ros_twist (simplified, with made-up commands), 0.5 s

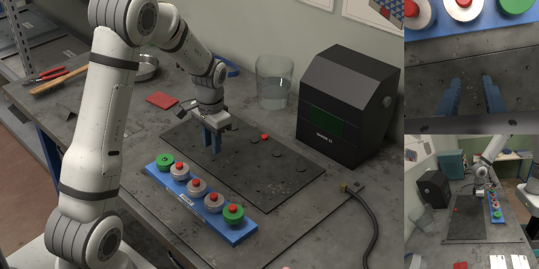R 519 115 993, 0 0 -100, 17 98 0, 30. Base. Camera -208 -612 1823, 55 57 -61, 69 -72 -5

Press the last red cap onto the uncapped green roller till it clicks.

twist: {linear: {x: 0.212, y: -0.035, z: -0.021}, angular: {x: 0.00, y: 0.00, z: -0.13}}
gripper: {position: 0.030}
cmd_vel: {linear: {x: 0.000, y: 0.000}, angular: {z: 0.000}}
